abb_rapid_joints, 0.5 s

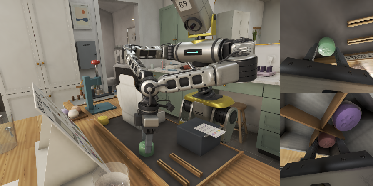R joints 95 19 -115 100 73 -79 131, 457 -100 46, 26 -27 -93, 71 70 0, 56. L joints 80 28 -91 66 83 -76 13, 573 174 41, 10 -5 -99, 43 90 0, 53. Torso joints 444. Base. Camera 862 592 363, -53 -81 -25, -82 56 -6
T_ROB_R: MoveAbsJ [95.5,18.6,-115.5,100.0,73.1,-79.4,131.0], vmax, fine, tool0;
T_ROB_R: g_MoveTo 55.5;
T_ROB_L: MoveAbsJ [80.3,28.3,-90.7,66.4,82.8,-75.8,13.4], vmax, fine, tool0;
T_ROB_L: g_MoveTo 52.8;
Set_torso [444.4];
Set_base [0.0,0.0,0.0];

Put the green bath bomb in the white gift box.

T_ROB_R: MoveAbsJ [102.7,25.0,-111.3,109.5,76.7,-80.7,118.7], vmax, fine, tool0;
T_ROB_L: MoveAbsJ [85.7,32.7,-90.2,80.9,84.7,-81.2,20.2], vmax, fine, tool0;
T_ROB_L: g_MoveTo 46.9;
Set_torso [445.4];
